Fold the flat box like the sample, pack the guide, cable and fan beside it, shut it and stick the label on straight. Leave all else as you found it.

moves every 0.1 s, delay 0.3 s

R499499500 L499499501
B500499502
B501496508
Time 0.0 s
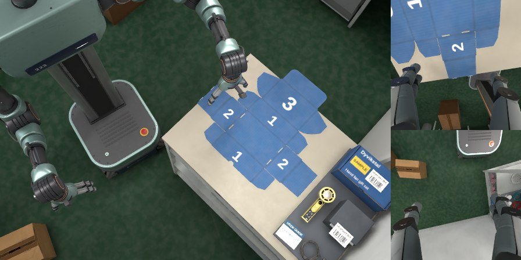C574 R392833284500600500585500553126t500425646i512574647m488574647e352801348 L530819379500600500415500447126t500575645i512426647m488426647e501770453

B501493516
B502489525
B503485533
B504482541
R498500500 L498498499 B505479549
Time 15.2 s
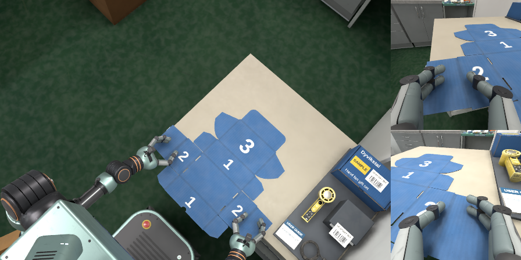C574 R552848265542545579589497455040t500471645i512528647m488528646e477797164 L476848334574546550555504416041t500529646i512472647m488471647e382796250

R498500504499496502500 L497500497499502500500m500504499
R497491507497490500500 L495490495502507500500
R496487511497486499500 L495484494505512499500m500504499
R495489513497483498500m500499500 L495486495508514499500m500499500
R494494514496481497500m500501500 L494492494509515499500
R494497515496481496500m500502500 L494495494510516498500
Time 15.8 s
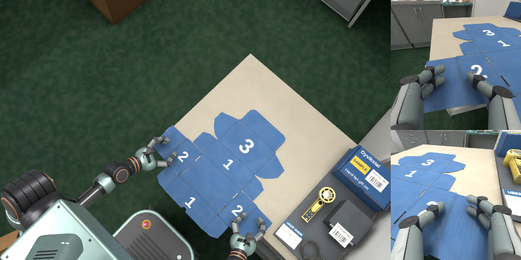C574 R552848267537547580592496461039t500471645i512528647m488527647e479797164 L475847333575545548551505414039t500529646i512472647m488474646e379795251

R493498516496481496500 L494496494510517498500
R492499517496481496500 L494496494511517498500
R492499518496481496500 L494497493511517499500m500499500
R491499519496481496500 L494498493511517499500
R491498519496481496500 L494498493510517498500
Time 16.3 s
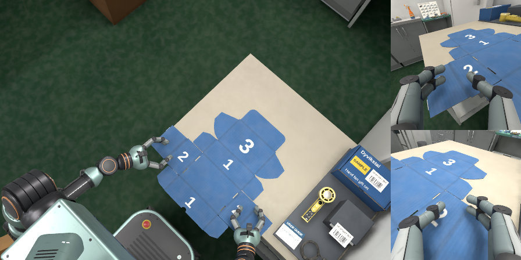C574 R549845274515551585599489489039t500471645i512528647m488527647e489798167 L473843330586538534529517406039t500529646i512472647m488473646e368793259

R492498519496481496500 L493498493510517498500
R492499519495481497500 L493498493510517499500
R491499519495481496500 L494499493511517499500
R492499518496481496500 L494499493510517498500
R492498517496481496500 L494499493510517499500
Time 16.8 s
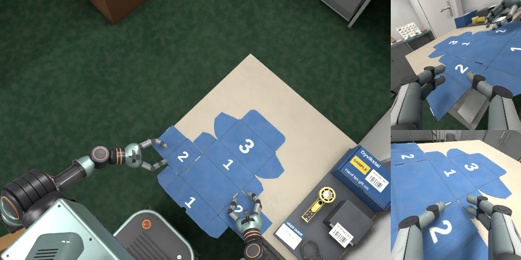C574 R544844284488558581594482527040t500471645i512528647m488528647e496801180 L470841325595530510498536407040t500529646i512472647m488472646e362791269

R493498516495481496500 L494500493510516499500
R494499514495481496500 L494500493510516499500
R494498513496481497500 L492500493510517499500
R495498512496481497500 L492501493511517499500
R496499510496481496500 L491504493510517499500
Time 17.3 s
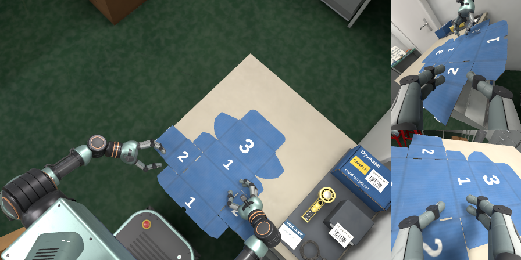C574 R539844294466566567578479559040t500471645i512528647m488528647e503800198 L467841322595529486472553420040t500529646i512472647m488472646e361791278

R497499508496481495500 L491505493510517498500
R497500505496483496500 L492507493510517499500
R499501502497487497500 L494508493511517499500
R500505500498492498500 L497510493510516499500
R500511499 L499513493509515499500
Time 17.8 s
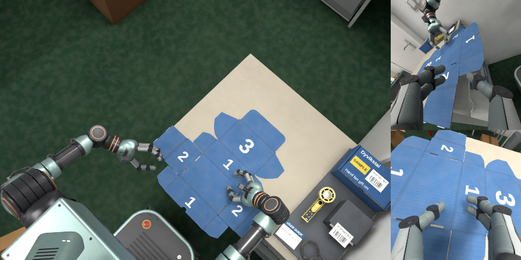C574 R536844300452572550554480582040t500471645i512528647m488528647e510796214 L463843318589531466454566440040t500529646i512472647m488472646e363791285

R500514499 L507514488507512499500
R500514499 L519513479
R500511498 L527510471
L530504470
L530500472
